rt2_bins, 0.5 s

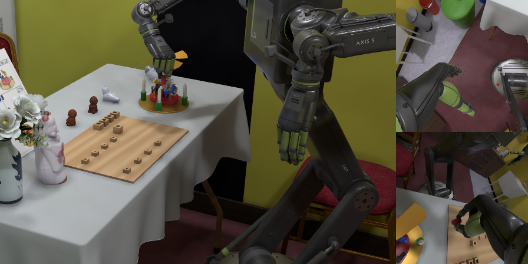R 294 -350 903, 1 0 -100, -48 88 0, 6, tips 16 28 124, 21 53 126, 6 45 63, -10 43 56, -22 42 51. L 141 430 1030, -47 -32 -83, -68 -47 56, 96, tips 15 12 123, 21 -106 124, 4 -106 125, -13 -107 122, -28 -104 102. Base. Camera 721 1685 1635, -24 -88 -41, -97 24 6

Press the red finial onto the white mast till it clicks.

0 122 95 163 129 127 56 255 129 128 128 128 128 128 128 128 128 128 128 128 128 128 128 128 128 128 128 128 128 0 128 128 128 128 128 128 128 128 128 128 128 128 128 128 128 128 128 128
